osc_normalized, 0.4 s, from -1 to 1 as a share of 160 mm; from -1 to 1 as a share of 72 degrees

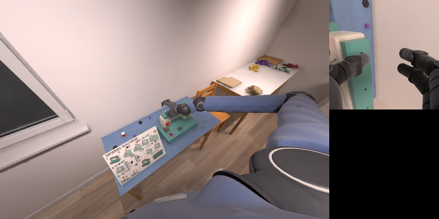R 743 -269 1095, 76 21 -62, 61 10 78, 52, tips 0 -38 176, 15 36 178, -15 37 178. Base. Head -20 45. Camera 132 -37 1745, 66 -24 -71, -34 -94 0

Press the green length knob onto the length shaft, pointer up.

[0.148, 0.480, -0.166, -0.058, 0.164, 0.015, 0.32, 0.000, 0.000, 0.000, 0.000, 0.000, 0.000, 0.000, 0.000, 0.000, 0.000, 0.000, 0.000, 0.000, 0.000]
